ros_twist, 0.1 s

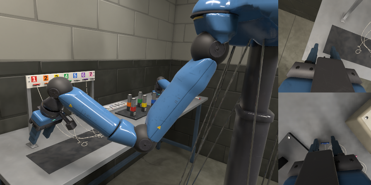R 483 -693 18, 19 -22 -96, -74 -68 0, 43. L 612 404 147, 50 -4 -87, -9 -100 0, 43. Base. Camera 71 854 469, 34 -91 -22, -93 -36 5

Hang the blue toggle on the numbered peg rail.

right_twist: {linear: {x: 0.001, y: -0.001, z: -0.014}, angular: {x: 0.00, y: 0.00, z: 0.00}}
right_gripper: {position: 0.043}
left_twist: {linear: {x: 0.000, y: 0.000, z: 0.000}, angular: {x: 0.00, y: 0.00, z: 0.00}}
left_gripper: {position: 0.043}
cmd_vel: {linear: {x: 0.000, y: 0.000}, angular: {z: 0.00}}
